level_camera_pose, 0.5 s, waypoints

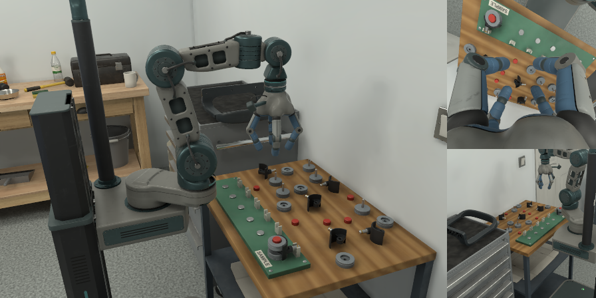R 130 425 1032, 0 100 0, 2 0 100, 62, tips 0 -40 158, 40 0 158, 0 41 158, -41 0 158. Base. Camera 714, -1 39 92, 100 3 0
R532606508500600500502500600062t500500500i500500500m500500500r500500500 B500500500

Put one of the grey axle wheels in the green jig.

R544632548500600501537499593062t500501500
